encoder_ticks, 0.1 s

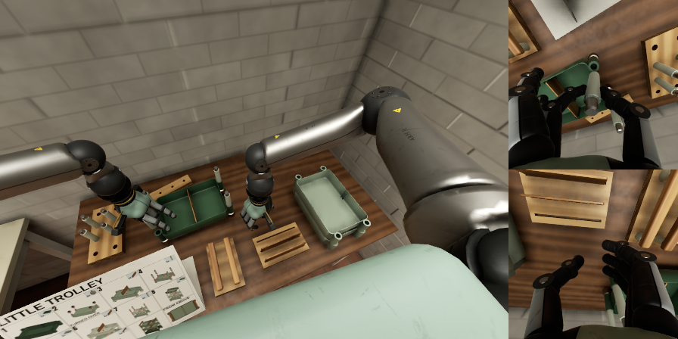R joints 84 29 -113 113 -68 -16 67, 411 -119 161, 1 0 -100, -26 97 0, 27, tips 0 -23 145, 23 22 147, 0 22 147, -23 21 146. L joints 92 45 -113 105 -68 -5 36, 493 248 206, 1 0 -100, 38 92 1, 14, tips 0 16 143, 23 -79 144, 0 -15 146, -23 -81 144. Torso joints 813. Base. Camera 128 -20 833, 59 -17 -79, -28 -96 0
3000,2380,766,3331,1278,1871,2808,27,0,-23,145,23,22,147,0,22,147,-23,21,146,3092,2557,760,3238,1271,1993,2463,14,0,16,143,23,-79,144,0,-15,146,-23,-81,144,813,0,0,2048

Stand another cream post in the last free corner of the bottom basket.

3000,2380,766,3331,1278,1871,2808,27,0,-23,145,23,21,146,0,21,146,-23,22,146,3085,2564,761,3231,1281,2000,2448,1,0,-22,118,23,-78,145,0,39,97,-23,-81,144,813,0,0,2048
